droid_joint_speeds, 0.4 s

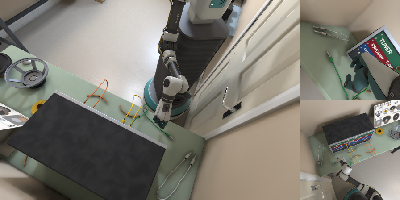R joints 13 9 87 -14 -60 19, 534 -352 879, 9 -19 -98, 94 -30 15, 13, tips 17 27 106, 18 67 107, 7 44 74, -10 40 66, -21 39 60. Torso joints 427. Base. Camera 763 -548 1632, -43 20 -88, 19 97 12

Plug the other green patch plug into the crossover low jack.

[0.08, 0.02, -0.18, 0.12, 0.13, 0.60, 0.86, 0.000, 0.000, 0.000, 0.000, 0.000, 0.000, 0.000, 0.000, 0.000, 0.000, 0.000, 0.000, 0.000, 0.000, 0.000, 0.000, 0.000, 0.000, 0.000]
